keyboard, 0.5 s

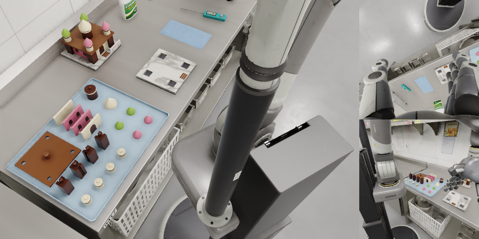R 332 696 871, 0 100 0, -87 0 -48, 152, tips 0 -92 176, 30 90 178, 0 90 178, -30 90 178. Base. Camera 1031, 1 83 56, 100 -1 0

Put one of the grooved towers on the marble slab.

> a26 r3 s16 e2 x17 thumb 0 12 0 index 0 -12 0 middle 0 -12 0 ring 0 -12 0 B 0 0 0.1
